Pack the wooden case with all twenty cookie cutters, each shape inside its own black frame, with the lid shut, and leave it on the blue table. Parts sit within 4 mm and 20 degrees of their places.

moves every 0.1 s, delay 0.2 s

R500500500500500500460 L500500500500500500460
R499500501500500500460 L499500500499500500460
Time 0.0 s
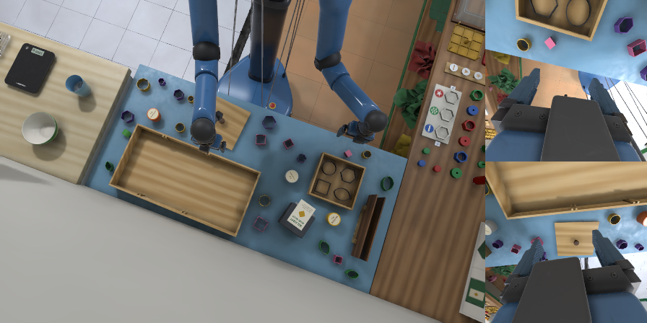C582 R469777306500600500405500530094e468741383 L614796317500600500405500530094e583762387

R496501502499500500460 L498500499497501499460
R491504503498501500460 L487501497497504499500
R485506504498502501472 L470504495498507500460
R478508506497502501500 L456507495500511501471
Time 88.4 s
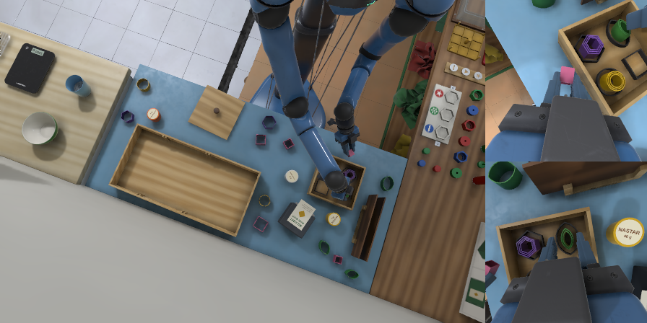C582 R614823260546586479461499408039e552770342 L624828307533575443414499449023e641793413

R446497518500514500500 L489491485514492510500
R447498518501514500500 L490496486514492510500
R448498518501514500500 L490497486514493510500
R447498518500514500500 L490498486513493511500
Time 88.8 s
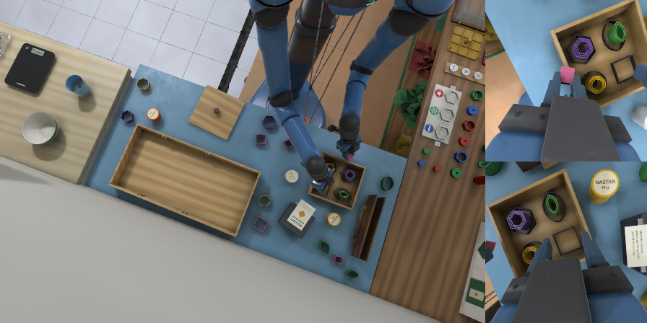C582 R591821268541586470443499418063e540784357 L619821301527589463420499440023e631796395

R446498518500514500500 L489499486512492512500
R447497519501514500500 L487500484509492513500
R447497519501514500500 L486500482506493515500
R446498518500513501500 L486501481505493516500
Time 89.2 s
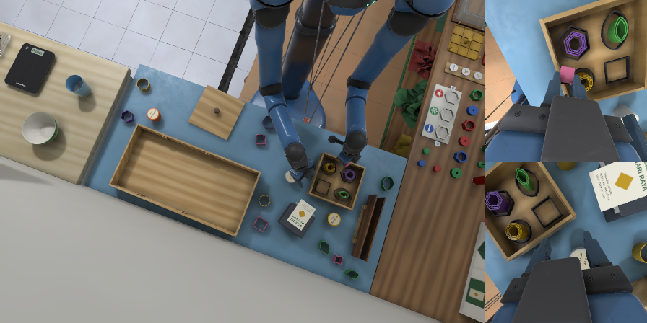C582 R568819276534586462427499432063e530791371 L614821295513598484428498431023e626795377

R446498518500513501500 L487501481505493516500
R446498519500514500500 L487501482507493516500
R446498519500514500500 L487501483508494515500
R446499519501514501500 L487501484509494515500
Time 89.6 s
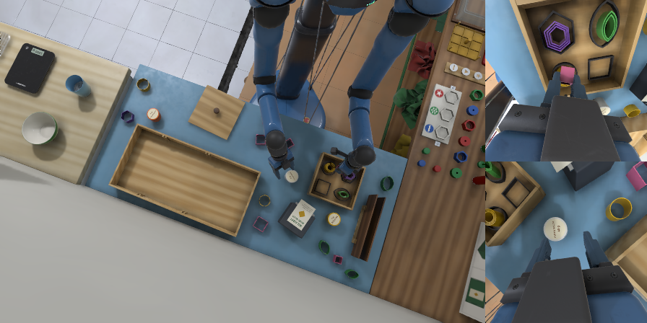C582 R544818284526586456415499448063e524795383 L608821286491599493437489423023e625792366

R446501519501515501500 L488501485510494514500
R446501518500515500500 L489501487512495513500
R446501518500514500500 L489501488513495512500
R445500519500514501500 L491501489513495511500
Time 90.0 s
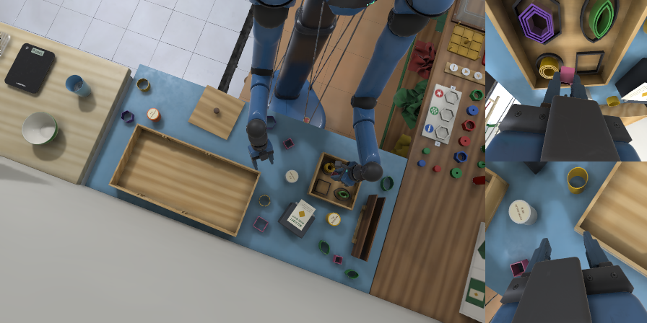C582 R521817293516586452405500468063e522796393 L603822279469595507447489416023e627788354

R445501520500514501500 L491501489513495511500
R445501519500514500500 L490501488511495512500
R445501519501514500500 L489501486509494513500
R445501520501514501500 L490500487507494513500
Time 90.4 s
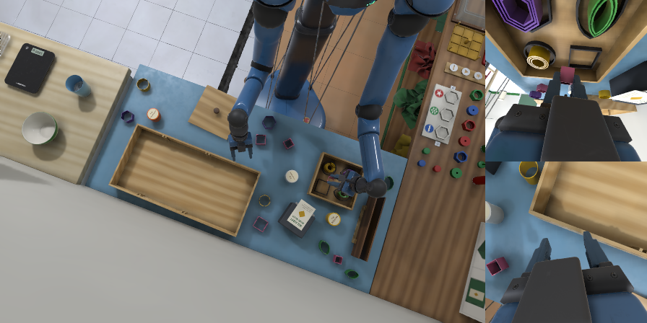C582 R497817301506586449401500488063e522796399 L598823274452585522455498411023e628781342

R445501520500515501500 L492500488505494511500
R446500520500515500500 L495500492503496507500
R445500520501514500500 L497500495501498504500
R445500520501514501500 L498500498500499502500
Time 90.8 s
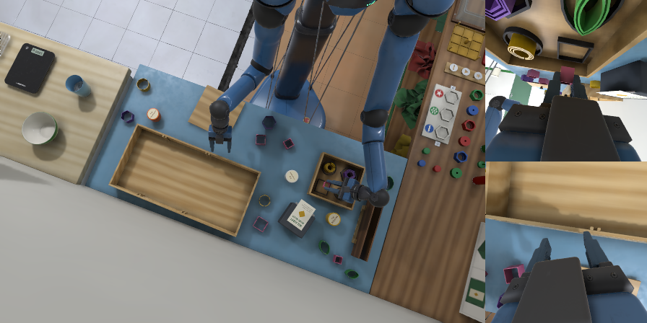C582 R470817311494586450401500512063e521796398 L594823269435572526463500407023e631774333

R445501520500514501500
R445500520500514501500
R445500520500514500500
R445500520500515500500
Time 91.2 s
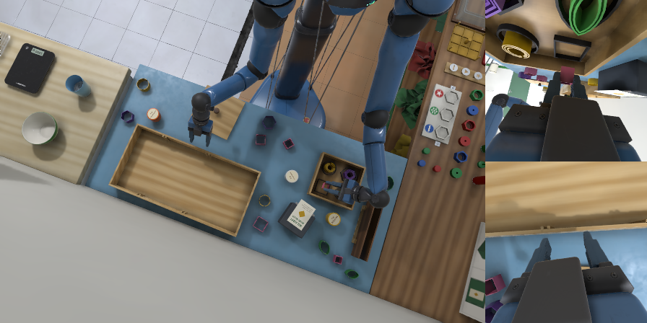C582 R449818319485586452405500530063e517796395 L593823268434571525464500407023e631774333

R445500521500515500500
R446500521501514501500
R446500521501514501500
R445500521500514500500
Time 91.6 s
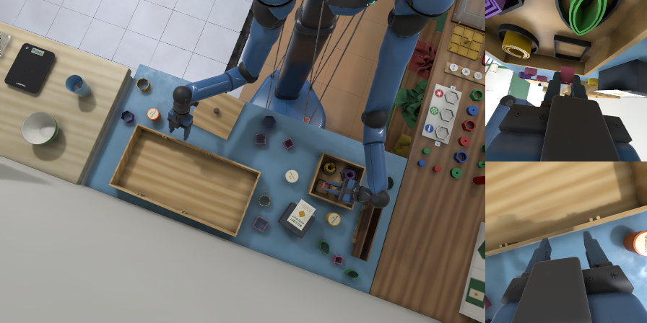C582 R426817328476586456413501550063e507794391 L593823268434571525464499407023e631774333

R445500521500514500500
R446500521500514501500
R446500521500514501500
R446499522501515500500
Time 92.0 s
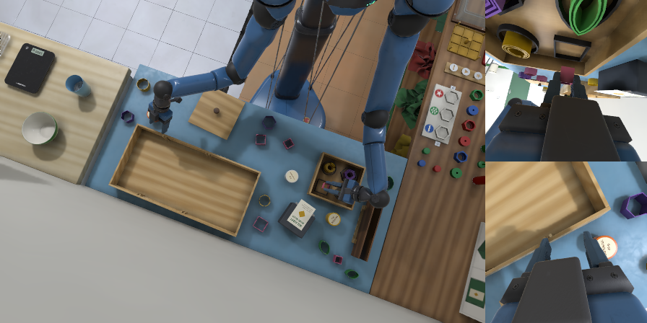C582 R402818337467587462425501567063e494791388 L593823268434571525464499407023e631774333

R447500522501515500500
R447505521500514501500
R450510520500513501500
R459519516500511500500
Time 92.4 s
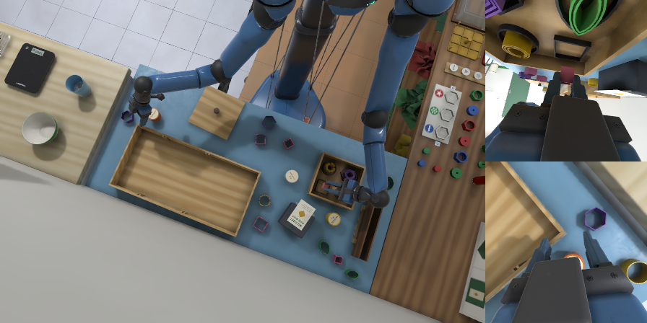C582 R379818346460587471441500581063e479784386 L593823268434571525464499407023e631774333

R470525511500508500500
R482521508500505501500
R490513505500503501500
R496506502
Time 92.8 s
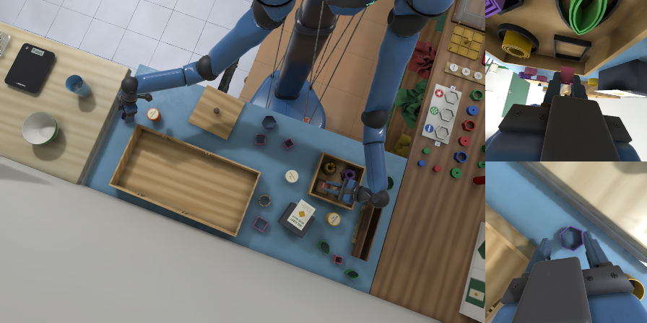C582 R362827353456587477454501589063e466775386 L593823268434571525464499407023e631774333

hold
hold
hold
R500505500 L501509500501500500500
R500510500 L501518500
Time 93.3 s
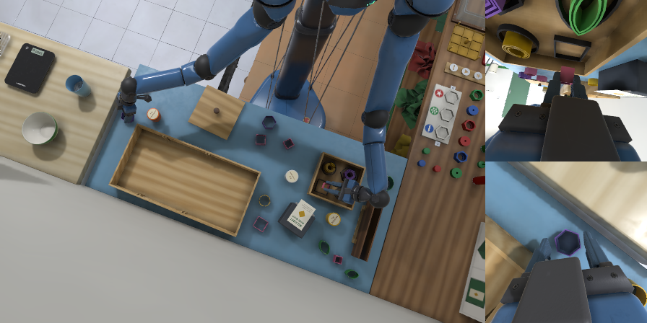C582 R361829354455587477455500589063e464774386 L593823268434571525464499407023e631774333

R500514500 L501516500
R500515500501500500500 L501512500500500500500
R500511500 L500512500
R501506500 L500512500
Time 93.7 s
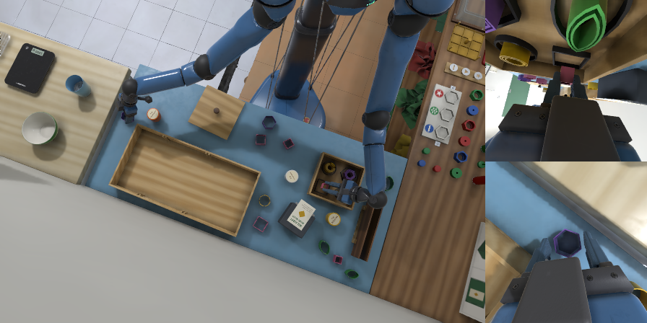C582 R361833353455587477455500589063e464773386 L594829268434570526464500407023e631773331

L500509500
L500504500
L500501500
hold
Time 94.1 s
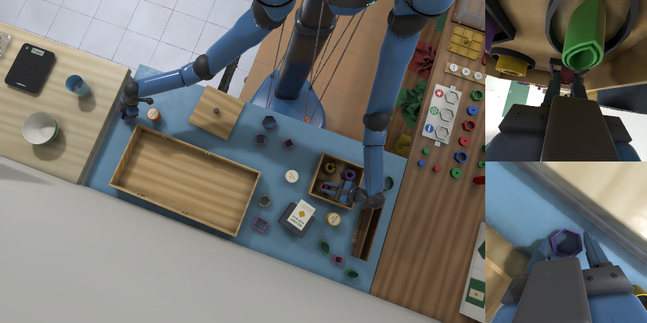C582 R361837353455587478455500589063e464773385 L594834268434570526464501407023e631771330

L500500500
hold
R500500500500500500460 L500500500500500500512
R500500500500500500460
R500499500500500500460
R500499500500500500460
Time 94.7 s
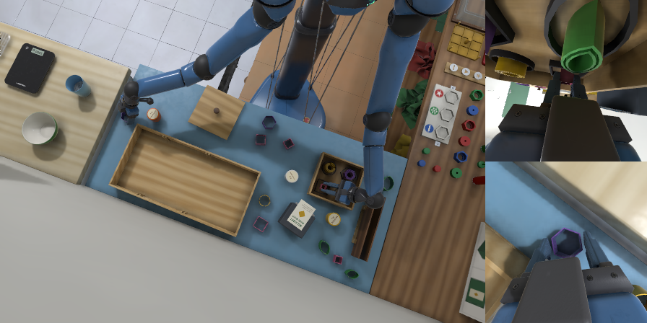C582 R361837353455587478455500589062e464773385 L594834268434570526464501407023e631771329

R500500500500500500490
R500500500500500500490
R500498500500500500490 L500498501
R501494500 L500494500
R502488500 L501488500
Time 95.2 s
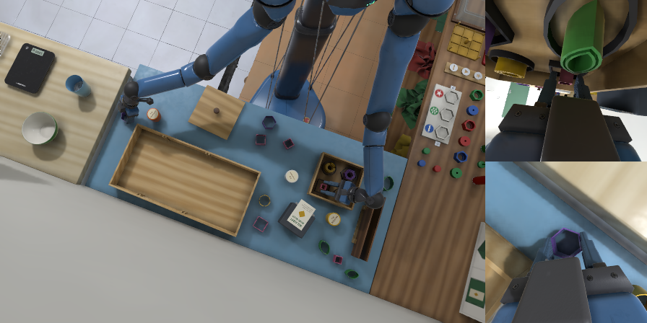C582 R361837353455587478455500589051e464773385 L594834268434570526464501407035e631771329

R507477498500498500500 L504476501
R514467496500496500500 L510468501499500498500
R523461494499494500500 L528473501497500493500
R532460491499492500500 L544482501495499488500
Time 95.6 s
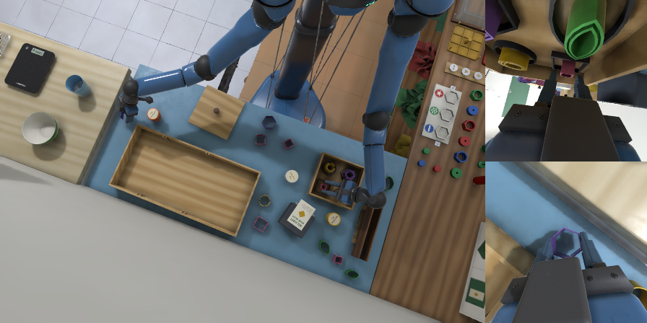C582 R362831353456587478454500589051e466775386 L594828268434570526464500407035e631773331

R542472487500490500500 L546488500491499487500
R550485485500487500500 L541492499487499488500
R554495483500486499500 L540494499486499488500
R555499484500486499500 L541493499486499487500
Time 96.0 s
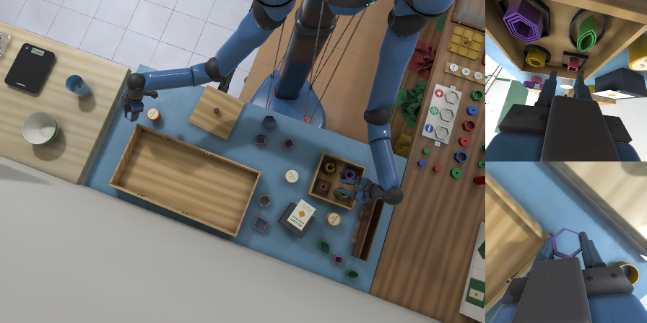C582 R376816349458586472444500583051e476782386 L610819268445581518465497406035e635777337

R555501484500486500500 L545491499487498485500
R555501484500486500500 L550491499489497484500
R556501483500485499500 L555492500492497484500
R556502483500485499500 L557496501496497484500
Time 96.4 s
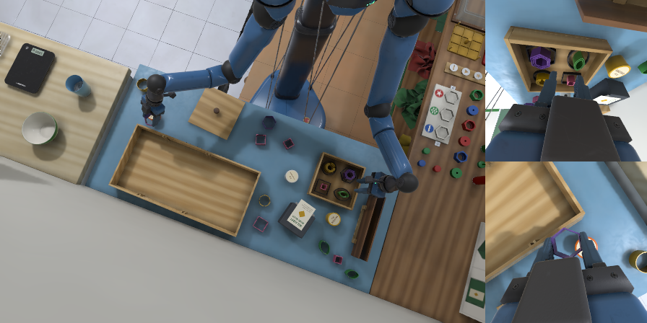C582 R403814341465586464427499568051e495791389 L631815267465594496465483408035e639783346

R555503484500486500500 L557506503503498486500
R556503484500486500500 L554516504509498488500
R556502483500486499500 L547519504509498489500
R555502484500486499500 L539516503506499491500
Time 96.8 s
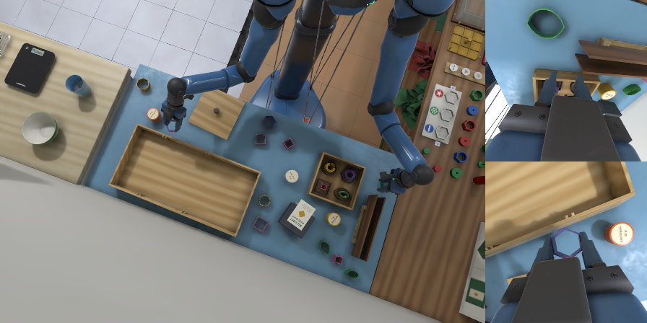C582 R424815335473587458415499553051e506794392 L653815268484598492465487407035e643782346

R555502485499486499500 L528511501502500493500
R556502485499486499500 L516507501500500495500
R555502485500485500500 L507503501
R555502484500485500500
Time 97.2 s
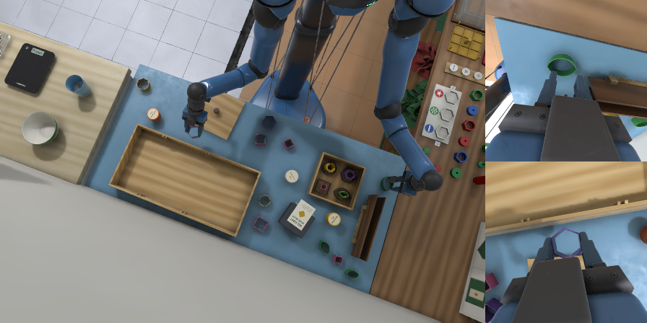C582 R449816327483587453406500534051e519796397 L671822269498600501466500406035e647780343

R556502484500486499500
R556502484499486499500
R555502485499486499500
R556502485500486499500
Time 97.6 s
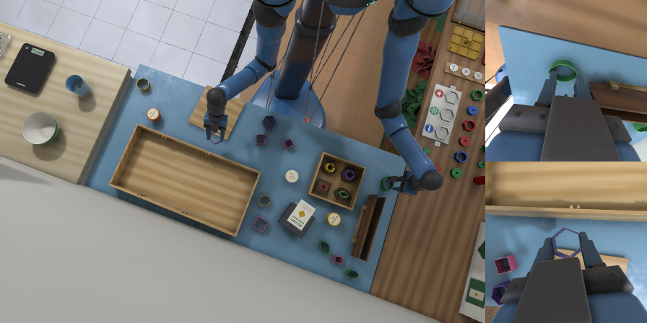C582 R473816321493587451401499514051e527796404 L672822269500600500466500406035e647780343

R556502485500486500500
R556502485500486500500
R555502485499485499500
R555502485499485499500
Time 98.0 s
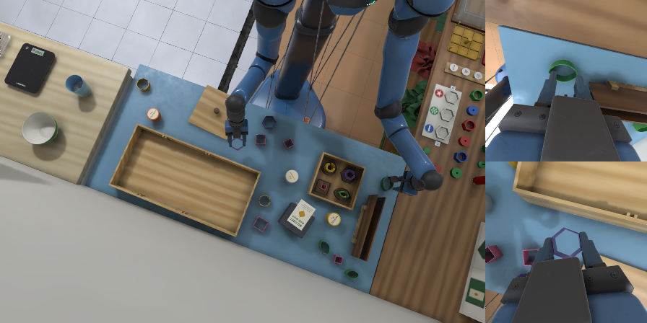C582 R498817314503587451400499493051e528795410 L672822269500600500466500406035e647780343

R556502485500486499500
R556502485500486499500
R556502485500486499500
R556502485500486499500
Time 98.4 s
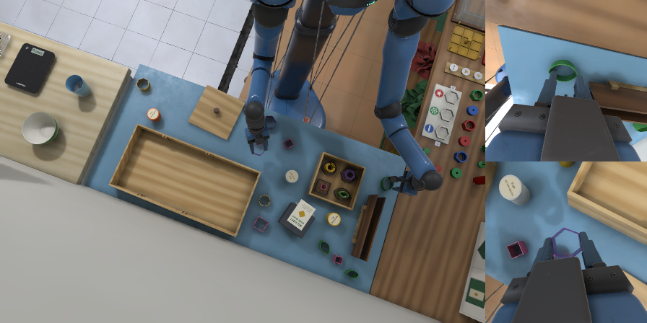C582 R522818308513587452404499472051e524796410 L672822269500600500466500406035e647780343

R556501485500486499500
R556501485500486499500
R556502485500486500500
R556502486500485500500
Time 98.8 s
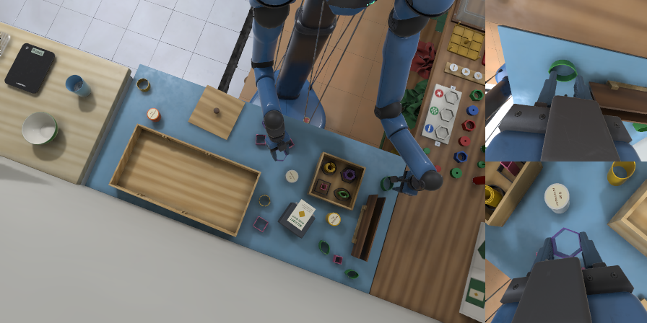C582 R546819301523587456412500452051e522796401 L672822269500600500466500406035e647780343

R556501486500485499500
R556501485500486499500
R555501485500486499500
R555501486500486499500
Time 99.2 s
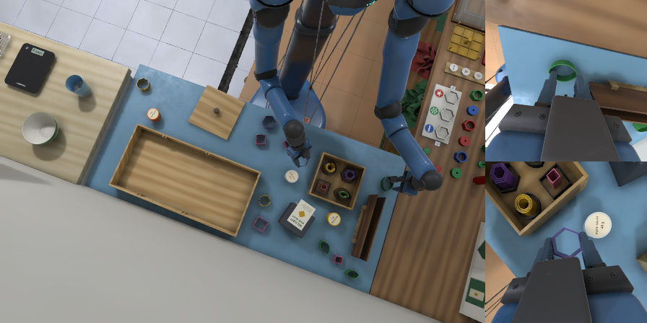C582 R571820295532587462424500434051e527795388 L672822269500600500466500406035e647780343

R556502486499486500500
R555502486499486500500
R555503486500486499500
R554504487500487499500
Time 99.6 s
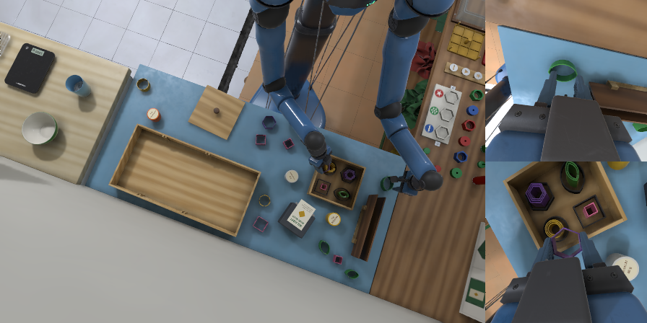C582 R595821289539587470440500420051e536792375 L672822269500600500466500406035e647780343

R548504488500488500500
R540503490500490500500
R528502493499493499500
R517501495499496499500
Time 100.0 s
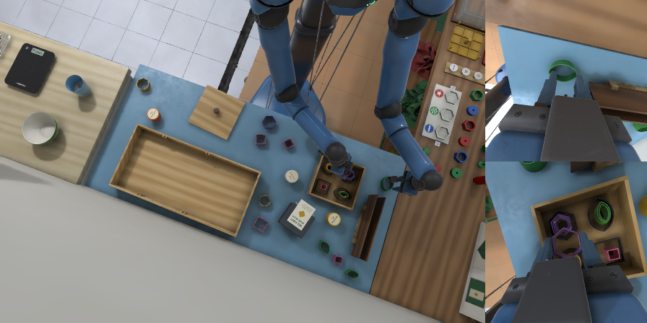C582 R618823283545587479457500410051e548784362 L672822269500600500466500406035e647780343

R507500498500498500500
hold
hold
hold
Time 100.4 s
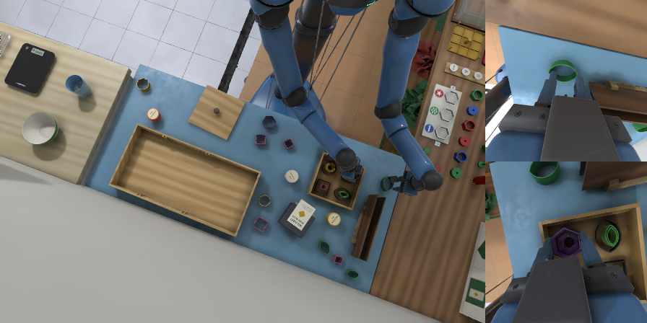C582 R626824281546587482464500407051e553780357 L672823269500600500466500406035e647780343

R500506500
R499512500499500499500
R498515500
R499515500500500500500
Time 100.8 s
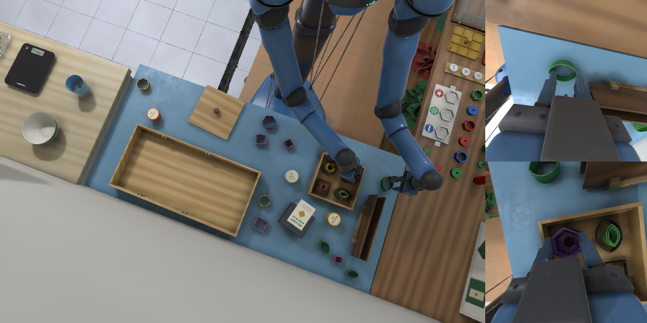C582 R626826281547587482464500407051e553780357 L672822269500600500466500406035e647780343

R500515500
R500514500
R500510501
R500505501
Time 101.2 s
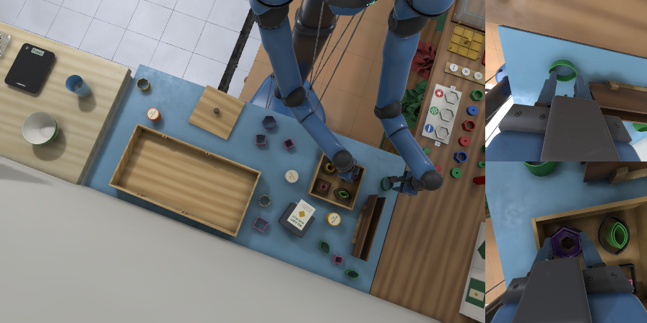C582 R626833281547586482464500407051e552780357 L672822269500600500466500406035e647780343

hold
R499500500
hold
hold
R500500500500500500512
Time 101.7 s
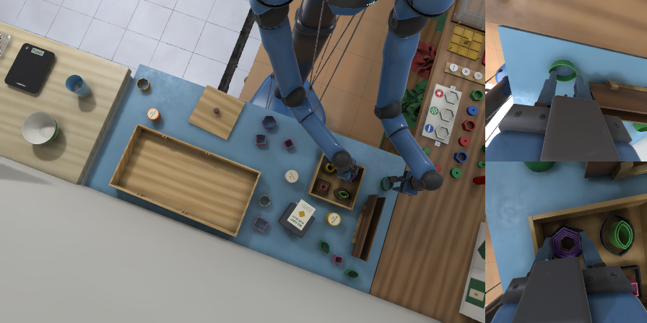C582 R626835281547586482464500407051e552780357 L672822269500600500466500406035e647780343

hold
hold
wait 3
R500499500 L500499500
R500495500 L500496500499500500500
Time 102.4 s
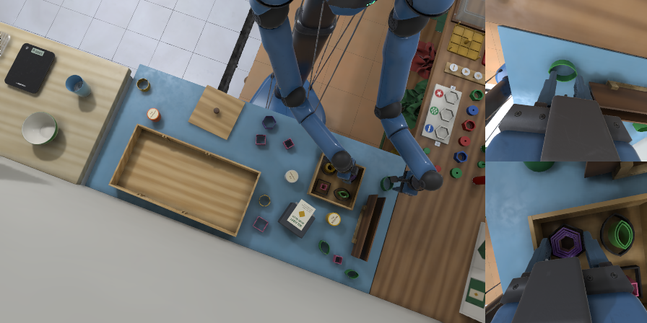C582 R626835281547586482464500407063e552780357 L672823269500600500466500406035e647780343

R500489500 L500492500
R500481501 L500485500498500499500
R500473501 L500481500498500499500
R500469500 L500484500498500499500
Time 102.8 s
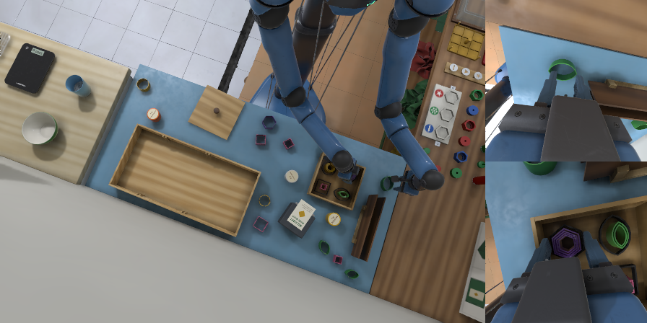C582 R626832281547586482464500407063e552780357 L672820269500600499466499406035e647780343

R500470500 L500489500
R500478500 L500495500
R500486500 L500498500
hold
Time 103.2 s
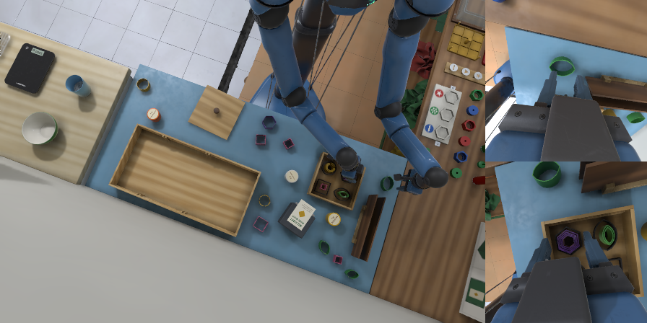C582 R626819281547586481464499407063e553780357 L672814269501600497466497406035e647780343

R500498500
hold
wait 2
B501503494
B502509483
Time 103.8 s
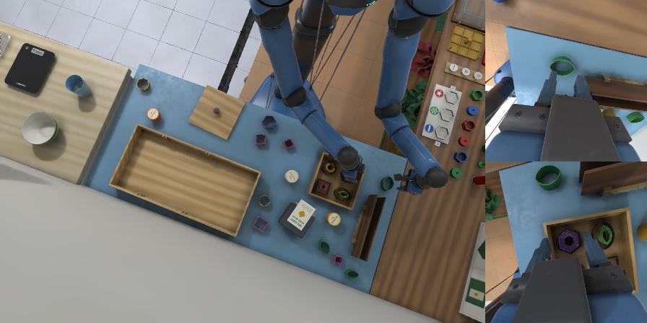C582 R626816281547586482464500407063e553779357 L672814269501600497466497406035e647780343

B504515471
B506521461
B507526451
B509531442
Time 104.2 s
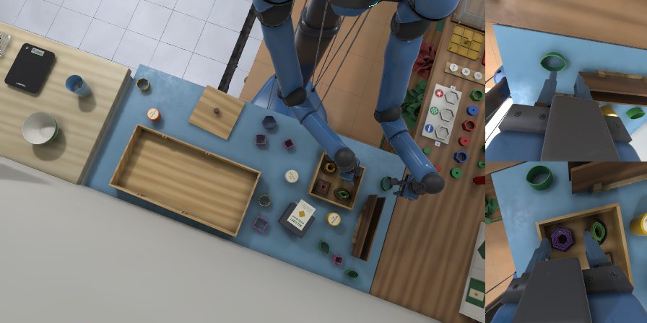C582 R621816277546586478458500409063e553779357 L667813262501600496460497408035e647780338

B510534435
B511537429
B512538426
B512539424
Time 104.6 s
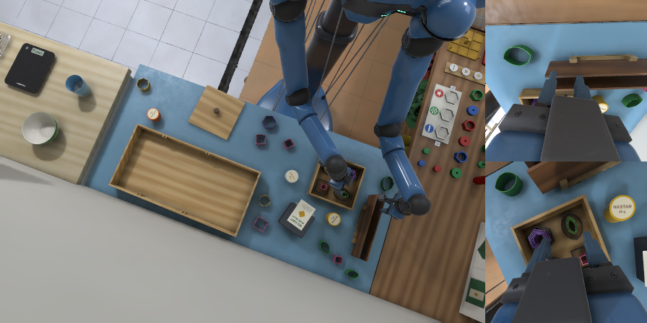C582 R609816266541586470442500419063e556779357 L651814242500600497444497417035e645780322

B512539424
B512539427
B511536431
B510533436
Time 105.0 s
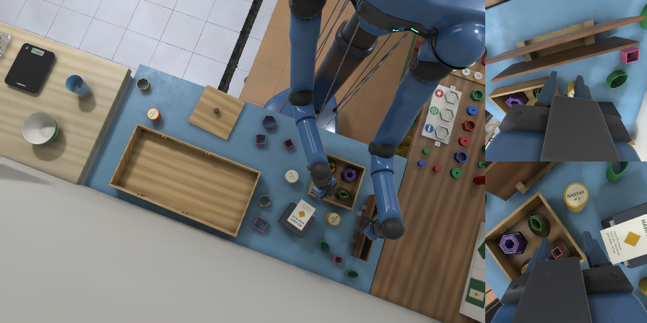C582 R590816255533586462425500434063e560779356 L625814223499600497426497432035e638780302

B508529444
B507524453
B505518464
B503513475
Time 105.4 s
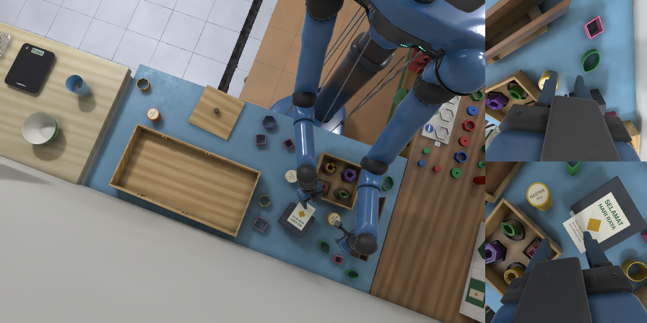C582 R572817250525586456413500451063e563779354 L600814210499600497414497449035e627780284

B501507487
hold
hold
hold
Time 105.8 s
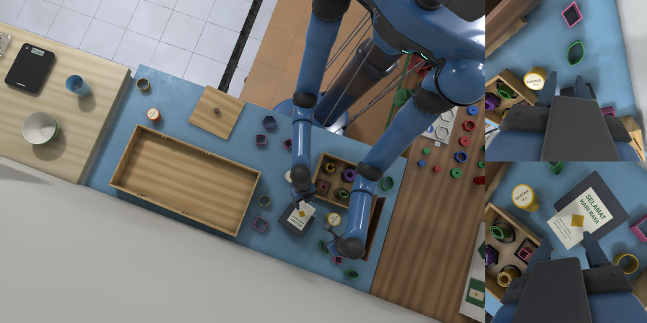C582 R567817249523586455411500455063e564779354 L593814209499600497412497453035e624780281

hold
hold
hold
R497500504501501501500 L501501498500498500507
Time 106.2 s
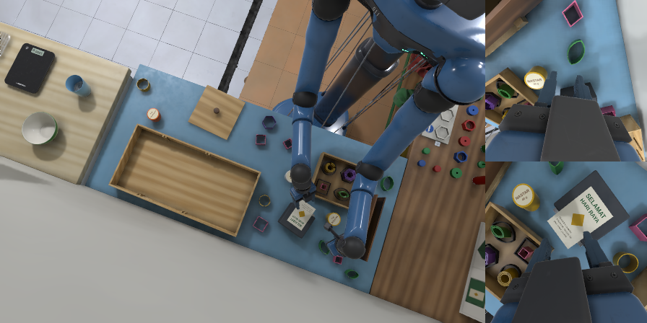C582 R567816249523586455411500455063e564779354 L593814209499600497412497453035e624780281

R493499510503502501500 L502502496499496499500
R487500519505503502500 L504504493498493498500
R481502527507504504500 L505507489497489498500
R476505535510505505500 L507510485496485497500
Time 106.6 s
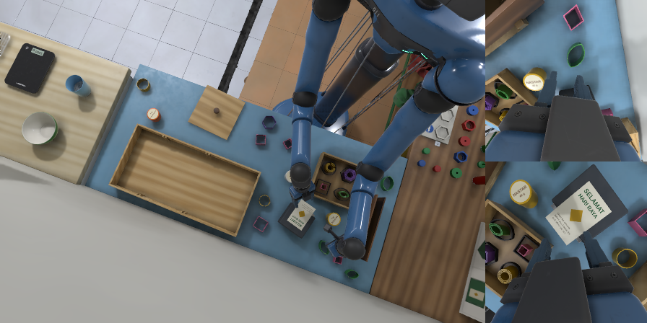C582 R565816252521588457410500457063e563780355 L594815207500600496414498449035e624779280

R472506541512506505500 L509511483496483496500
R470507544513507505500 L510512482496483496500
R469507545514507505500 L510512483496483496500
R469507545514506505500 L509512483497482496500
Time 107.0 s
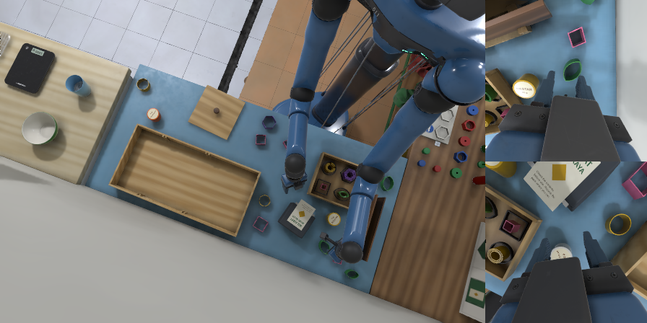C582 R554818268511595470407499464063e562784361 L598819201506599492428499431042e624778278

R470507544513506505500 L509512483497482496500
R474506539512506504500 L509512483497483495500
R480504532510505503500 L510511484498483495500
R486503522507503502500 L509509486498485496500
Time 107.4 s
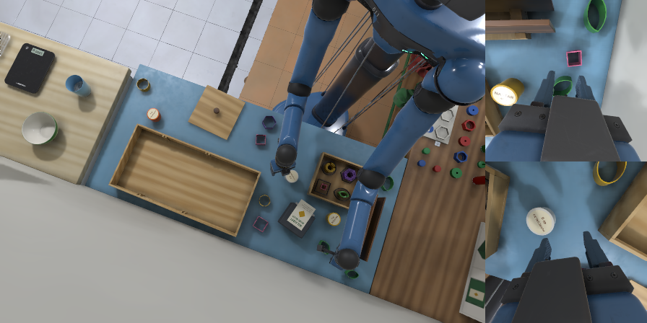C582 R541821288502599488404499473063e560787368 L602825193515598490449499414042e623774273

R491502513504502501500 L507508488498487496500
R496500506502501501500 L505506492499491497500
L502503495499495499500
hold
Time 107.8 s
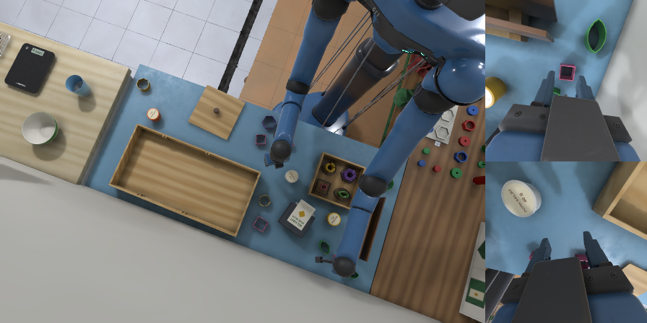C582 R535823296500600496403499478063e559788371 L605829187524597492469500405042e620767267

L501499500500500500500
hold
hold
R500500500 L503505500500499500500
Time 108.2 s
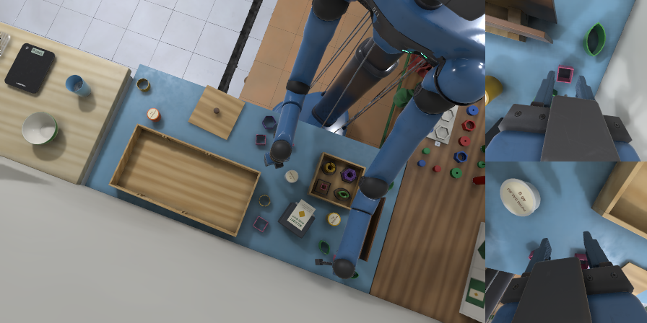C582 R535822296499600497403498478063e559788371 L606830186525597493472500404042e620765265

L505509500
L504506500
L501504500
L500508500
